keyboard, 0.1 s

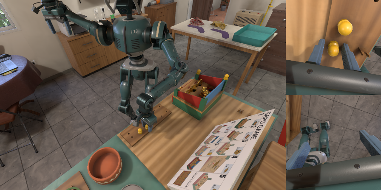R -500 267 876, 0 100 0, -95 0 30, 110. L -20 674 463, 1 100 0, -68 0 74, 38. Base. Camera 712, -4 68 73, 100 7 0

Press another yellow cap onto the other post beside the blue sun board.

L> x36
